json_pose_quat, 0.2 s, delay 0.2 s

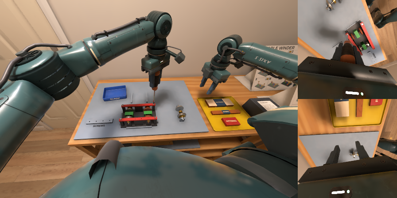R 389 -430 159, 0 0 -100, -100 8 0, 50. L 433 -160 227, 0 0 -100, -46 89 0, 29. Base. Head -18 47. Camera 105 -25 499, 65 -21 -73, -31 -95 0
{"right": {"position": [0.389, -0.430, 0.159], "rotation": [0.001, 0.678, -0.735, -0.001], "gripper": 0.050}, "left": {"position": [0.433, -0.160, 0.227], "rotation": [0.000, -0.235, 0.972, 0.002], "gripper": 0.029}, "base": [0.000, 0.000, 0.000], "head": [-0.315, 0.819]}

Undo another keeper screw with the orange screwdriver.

{"right": {"position": [0.388, -0.430, 0.159]}, "left": {"position": [0.433, -0.160, 0.225], "rotation": [-0.002, 0.166, 0.986, 0.001], "gripper": 0.000}, "head": [-0.314, 0.819]}
